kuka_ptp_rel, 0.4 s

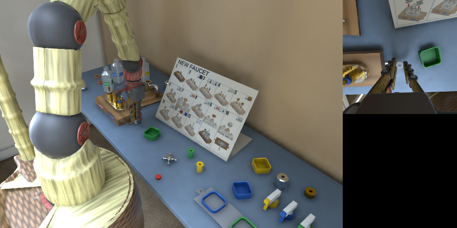R joints -38 22 38 94 0 26 41, 443 325 49, 0 0 -100, -4 -100 0, 19. Torso joints 284. Base. Camera -94 -550 809, 52 62 -59, 76 -65 0

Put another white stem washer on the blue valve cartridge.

PTP_REL {A1 -4.51, A2 -2.44, A3 -4.65, A4 -2.07, A5 -0.14, A6 9.12, A7 4.62}
GRIP(9.8)
